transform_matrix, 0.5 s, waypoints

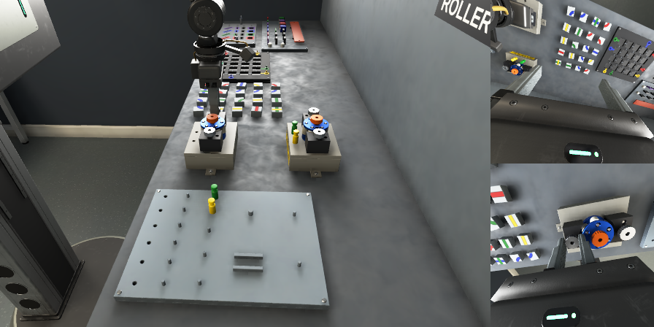R 518 44 88, 0 0 -100, -3 -100 0, 24. L 591 229 332, 0 0 -100, 0 100 0, 110. Base. Camera 573 -645 449, 2 79 -62, 100 -3 -2
right matrix: 1.000 -0.029 0.002 0.518 -0.029 -1.000 0.001 0.044 0.002 -0.001 -1.000 0.088; gripper: 0.024
left matrix: -1.000 0.000 -0.001 0.591 0.000 1.000 0.000 0.229 0.001 0.000 -1.000 0.332; gripper: 0.110
base: 0.000 0.000 0.000

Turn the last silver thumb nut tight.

right matrix: 0.296 -0.955 0.002 0.516 -0.955 -0.296 -0.003 0.043 0.003 -0.001 -1.000 0.088; gripper: 0.000
left matrix: -1.000 0.000 -0.001 0.590 0.000 1.000 0.000 0.229 0.001 0.000 -1.000 0.332
base: 0.000 0.000 0.001
